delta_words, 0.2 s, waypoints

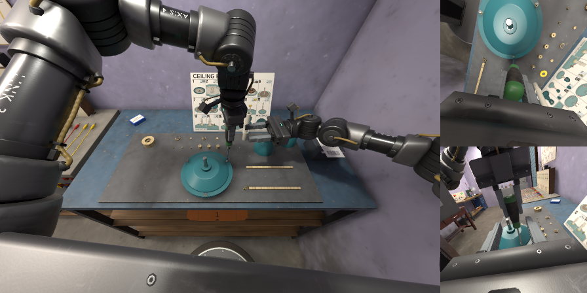R 107 370 374, -99 6 -9, -9 0 100, 50. L 34 368 367, 0 100 0, -19 0 98, 29. Base. Head 6 50. Camera 588, 0 77 64, 100 0 0

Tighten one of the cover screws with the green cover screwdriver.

R down 1 tipaway 0 L left 1 down 5 ccw 21 close 29 B500500500
